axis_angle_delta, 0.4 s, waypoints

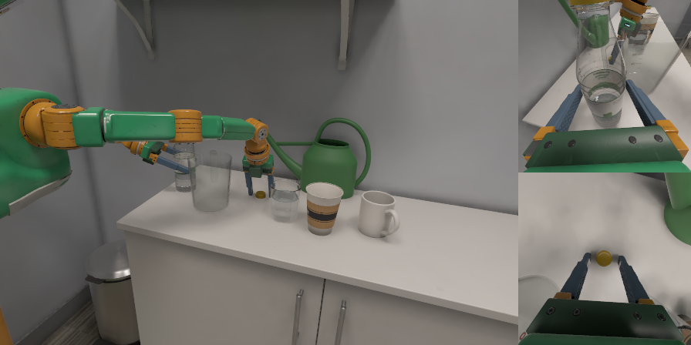R 465 -452 16, 36 1 -93, 11 -99 2, 52. L 432 -229 83, 28 -88 -38, -95 -30 0, 80. Camera -382 -715 442, 88 28 -38, 32 -95 3

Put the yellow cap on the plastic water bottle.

right position: 0.0 0.0 0.0; rotation: 0.44 0.90 0.07 0.4
left position: 0.2 -0.4 -0.2; rotation: 0.75 0.30 0.59 0.3
